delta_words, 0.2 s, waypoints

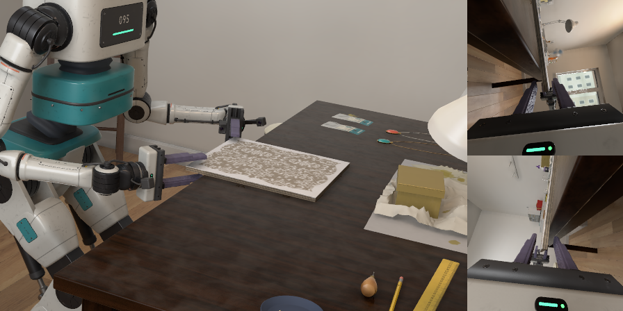R -20 671 1850, 83 0 56, 0 100 0, 45. L 68 672 2074, 1 0 -100, 0 -100 0, 43. Camera 676, 3 32 95, 100 -10 0

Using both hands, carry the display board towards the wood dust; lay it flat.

R right 0 tipaway 0 close 29 L right 0 tipaway 0 close 29
